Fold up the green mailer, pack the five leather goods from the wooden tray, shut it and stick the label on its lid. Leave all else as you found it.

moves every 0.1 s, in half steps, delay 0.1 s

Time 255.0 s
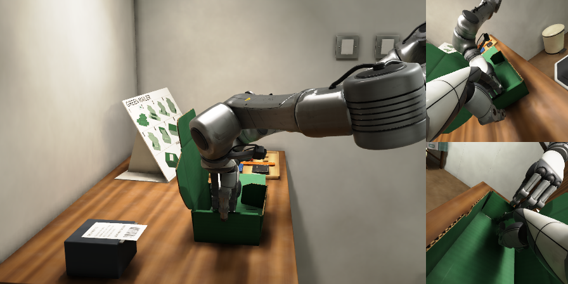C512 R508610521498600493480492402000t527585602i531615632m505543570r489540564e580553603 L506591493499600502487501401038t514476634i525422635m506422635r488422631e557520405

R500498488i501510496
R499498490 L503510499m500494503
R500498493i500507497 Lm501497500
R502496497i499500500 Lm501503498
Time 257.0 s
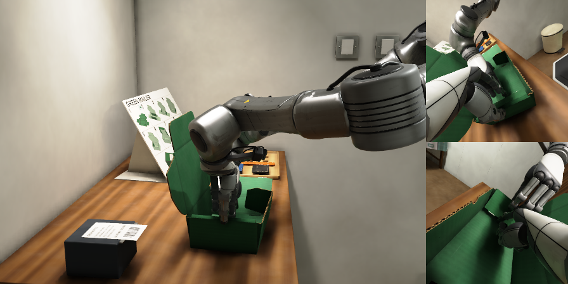C512 R509610519498600493479493402000t527585602i531618631m505543570r489540564e580553602 L505592493499600500486500401037t514476634i525422635m506422635r488422631e557521407

R531492511 L472526512
R524482514i501500500 L495530504t500499500
R517468519 L503530499t500500499e498516515
R515452522 L503528499e494512518
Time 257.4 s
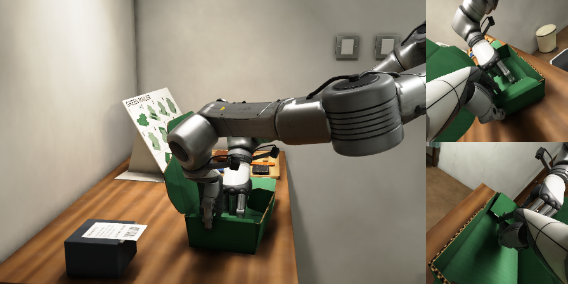C512 R515608520498600493473493404000t527585602i531619631m505543570r489540564e584555608 L497598495500600500479500402037t514475634i525422635m506422635r488422631e553525415

R513434526 L503526499t500501500m500501500
R512420523 L503524499
R514412515 L501520498t500498500i500502500m500501500r500503500
R515416506 L501514498t501492499i499504500m500502500r500505500
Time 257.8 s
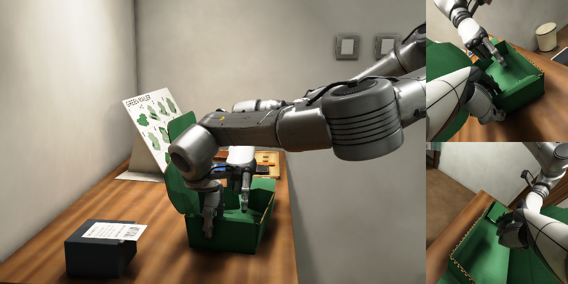C512 R518595525497600493473492404000t527585602i532619631m505543570r489540564e585550616 L498603495500600500479500402040t514477634i525422635m506420635r488422631e553527417

R513434501 Lt501491499r500501500
R508456498 L502508497t501492499
Lt501493499i500504499r500501500
R502494501 Lt500493499
